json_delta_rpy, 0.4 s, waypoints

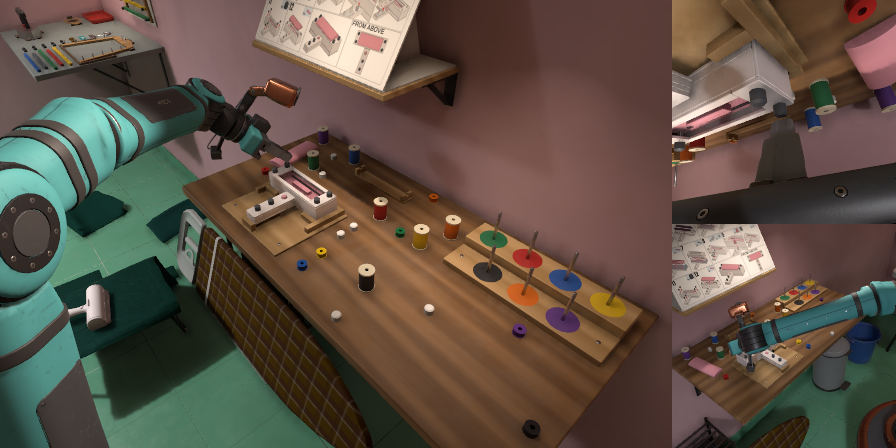R 703 403 85, 67 -28 -69, 38 92 0, 0. Camera 214 -334 588, 51 59 -63, 74 -67 -3

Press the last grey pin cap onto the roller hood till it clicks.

{"arm": {"position": {"x": 1.4, "y": -1.4, "z": -18.0}}}
